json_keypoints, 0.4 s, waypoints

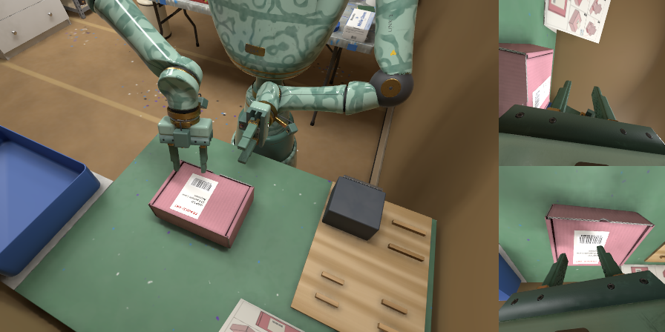R 496 -14 949, 32 12 -94, -35 94 0, 55. L 433 101 994, 100 5 1, -1 0 100, 40. Base. Camera 779 269 1474, -53 -23 -81, -42 91 1
{"right": {"points": [457.0, -28.0, 1062.0, 509.2, -48.9, 949.5, 482.7, 21.8, 949.4]}, "left": {"points": [312.7, 94.5, 992.4, 432.2, 100.7, 1023.7, 432.9, 100.8, 963.9]}, "base": [0.0, 0.0, 0.000]}

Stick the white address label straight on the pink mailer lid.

{"right": {"points": [443.6, -108.1, 1110.2, 496.6, -132.9, 997.5, 468.1, -55.1, 997.5]}, "left": {"points": [313.0, 93.6, 992.3, 432.5, 99.8, 1023.5, 433.2, 99.9, 963.7]}, "base": [0.0, -0.1, 0.000]}
